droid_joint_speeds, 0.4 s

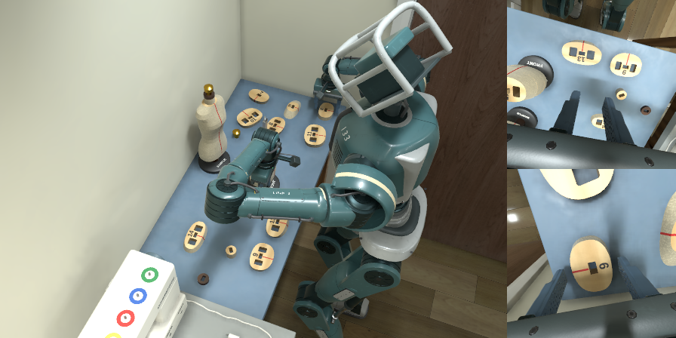R joints -27 56 12 95 57 -76 84, 277 -520 31, 0 0 -100, 100 5 0, 73. L joints 103 29 -111 125 -89 71 -86, 326 75 236, 0 0 -100, 0 100 0, 33. Torso joints 430. Base. Camera 14 1032 1567, 21 -59 -78, -94 -34 0

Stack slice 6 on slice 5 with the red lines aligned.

[0.08, -0.05, -0.10, -0.10, -0.05, 0.06, -0.03, 0.34, 0.00, 0.00, 0.00, 0.00, 0.00, 0.00, 0.00, 0.70, 0.000, 0.000, 0.000, 0.000]
